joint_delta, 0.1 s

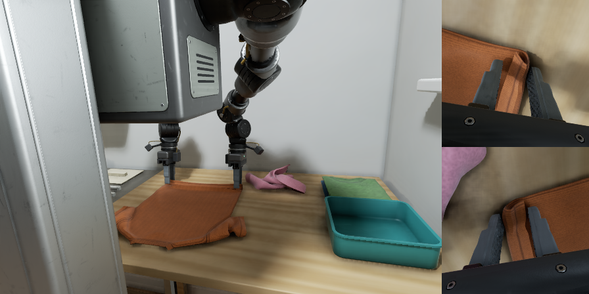R joints 77 -6 -130 41 -58 26 56, 573 -95 24, -16 0 -99, -99 0 16, 30. L joints 79 7 -127 52 -58 20 52, 573 189 25, -15 0 -99, 99 0 -15, 30. Torso joints 846. Base. Camera -300 -298 388, 93 28 -24, 28 -96 -5

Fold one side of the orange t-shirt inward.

R502501502504498499501510 L502501501503499499501510
